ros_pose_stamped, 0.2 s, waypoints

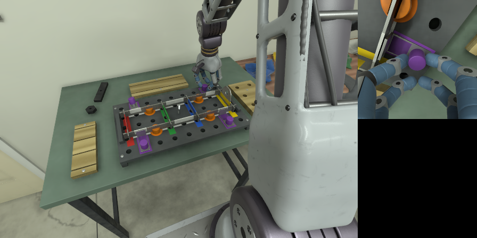R 822 -158 32, 7 -12 -99, 87 49 0, 20, tips 18 -18 147, 18 18 147, -18 9 144, -18 -9 143. Camera 300 163 461, 64 -23 -73, -34 -94 0
pose: {position: {x: 0.8223, y: -0.1577, z: 0.0317}, orientation: {x: 0.505, y: 0.860, z: -0.034, w: 0.062}}
gripper: {position: 0.0203}
thumb: {thumb_x: 0.0183, thumb_y: -0.0180, thumb_z: 0.1466}
index: {index_x: 0.0184, index_y: 0.0183, index_z: 0.1466}
middle: {middle_x: -0.0184, middle_y: 0.0087, middle_z: 0.1435}
ring: {ring_x: -0.0184, ring_y: -0.0090, ring_z: 0.1435}

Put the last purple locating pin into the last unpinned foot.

pose: {position: {x: 0.8223, y: -0.1576, z: 0.0316}, orientation: {x: 0.506, y: 0.860, z: -0.034, w: 0.062}}
gripper: {position: 0.0342}
thumb: {thumb_x: 0.0183, thumb_y: -0.0255, thumb_z: 0.1470}
index: {index_x: 0.0184, index_y: 0.0257, index_z: 0.1470}
middle: {middle_x: -0.0184, middle_y: 0.0213, middle_z: 0.1455}
ring: {ring_x: -0.0184, ring_y: -0.0216, ring_z: 0.1455}
